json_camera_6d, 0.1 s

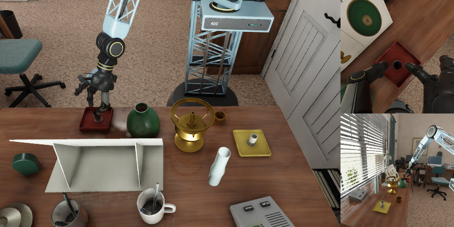R -323 -30 911, -37 82 45, -67 -56 49, 43, tips 0 -34 176, 30 112 167, 0 32 178, -30 108 170. Camera 754, 1 -66 -75
{"arm": {"position": [-0.323, -0.030, 0.911], "rotation": [-0.651, 0.118, -0.750, -0.665, -0.564, 0.489], "gripper": 0.043, "thumb": [0.000, -0.034, 0.176], "index": [0.030, 0.112, 0.167], "middle": [0.000, 0.032, 0.178], "ring": [-0.030, 0.108, 0.170]}}

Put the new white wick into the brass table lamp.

{"arm": {"position": [-0.290, -0.047, 0.880], "rotation": [-0.651, 0.122, -0.749, -0.666, -0.565, 0.487], "gripper": 0.046, "thumb": [0.000, -0.036, 0.175], "index": [0.030, 0.123, 0.158], "middle": [0.000, 0.033, 0.178], "ring": [-0.030, 0.120, 0.161]}}
